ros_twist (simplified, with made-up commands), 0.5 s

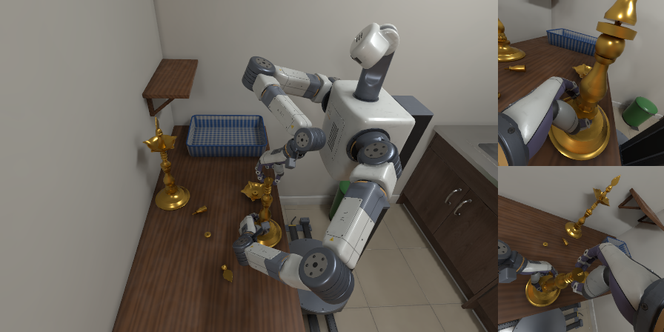R 350 107 1098, 0 0 -100, 87 -50 0, 27, tips 15 24 124, 24 66 125, 7 66 125, -10 43 56, -22 42 51. L 354 111 851, -63 -44 -64, -50 86 -10, 40, tips 15 -19 124, 23 -77 126, 7 -70 125, -10 -43 56, -22 -42 51. Base. Camera 476 770 1721, -6 -76 -64, -100 5 4

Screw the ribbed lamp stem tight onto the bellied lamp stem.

right_twist: {linear: {x: -0.002, y: 0.002, z: 0.000}, angular: {x: 0.00, y: 0.00, z: 0.01}}
right_gripper: {position: 0.012}
right_thumb: {thumb_x: 0.000, thumb_y: 0.000, thumb_z: 0.000}
right_index: {index_x: 0.001, index_y: 0.002, index_z: 0.000}
right_middle: {middle_x: 0.000, middle_y: 0.002, middle_z: 0.001}
right_ring: {ring_x: 0.000, ring_y: 0.000, ring_z: 0.000}
right_little: {little_x: 0.000, little_y: 0.000, little_z: 0.000}
left_twist: {linear: {x: 0.000, y: 0.000, z: 0.000}, angular: {x: 0.00, y: 0.00, z: 0.00}}
left_gripper: {position: 0.025}
left_thumb: {thumb_x: 0.000, thumb_y: 0.000, thumb_z: 0.000}
left_index: {index_x: 0.000, index_y: 0.000, index_z: 0.000}
left_middle: {middle_x: 0.000, middle_y: 0.000, middle_z: 0.000}
left_ring: {ring_x: 0.000, ring_y: 0.000, ring_z: 0.000}
left_little: {little_x: 0.000, little_y: 0.000, little_z: 0.000}
cmd_vel: {linear: {x: 0.000, y: 0.000}, angular: {z: 0.000}}
